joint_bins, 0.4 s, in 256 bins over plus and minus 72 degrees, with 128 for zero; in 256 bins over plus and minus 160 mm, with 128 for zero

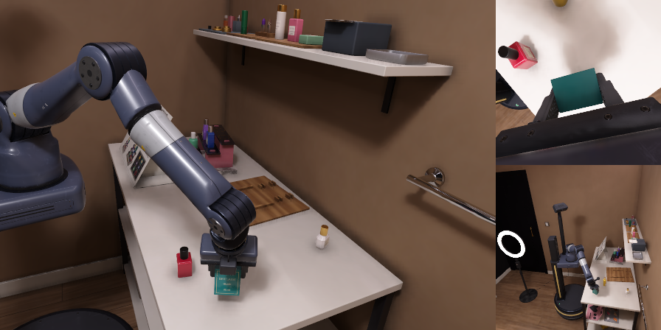R joints 65 71 52 22 70 -130, 368 -470 88, 24 33 -91, 82 -58 0, 56. Torso joints 583. Base. Camera 25 -961 605, 56 73 -40, 81 -58 7

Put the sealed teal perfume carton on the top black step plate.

122 117 127 131 132 149 106 128 128 128 128
